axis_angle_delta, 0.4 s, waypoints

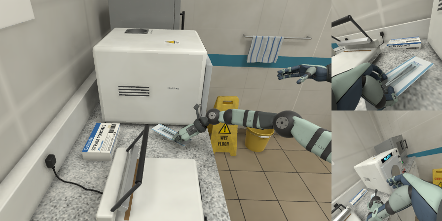R 434 17 396, 48 81 -32, 85 -53 -7, 81, tips 13 -10 103, 18 89 104, 3 90 105, -11 90 102. L 752 239 53, 58 -3 -81, -6 -100 0, 13, tips 14 -21 90, 14 -56 91, 5 -38 53, -9 -36 48. Camera 216 860 690, 61 -61 -51, -70 -72 3

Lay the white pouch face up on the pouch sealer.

right position: 0.0 0.0 0.0; rotation: -0.08 -0.85 -0.52 0.1
left position: -1.6 1.8 1.3; rotation: 0.02 -0.05 1.00 3.3; gripper: 0.1; thumb: 0.1 -0.4 -0.1; index: 0.1 0.6 -0.2; ring: 0.0 0.0 0.0
